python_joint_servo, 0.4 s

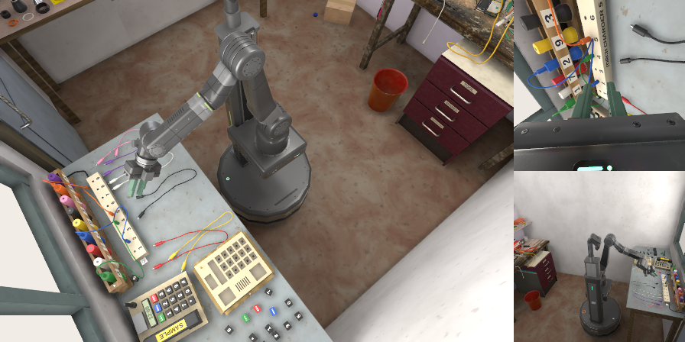R joints 91 23 86 28 30 68, 47 -589 134, 23 -69 -69, 6 72 -69, 21. Torso joints 281. Base. Camera 617 -469 1155, -34 23 -91, 60 80 -2
arm.servo_j([1.586, 0.394, 1.492, 0.496, 0.529, 1.181])
arm.gripper.move(0.021)
torso.move(0.281)
base.move(0.000, 0.000, 0.000)

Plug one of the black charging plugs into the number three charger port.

arm.servo_j([1.604, 0.432, 1.555, 0.660, 0.465, 1.803])
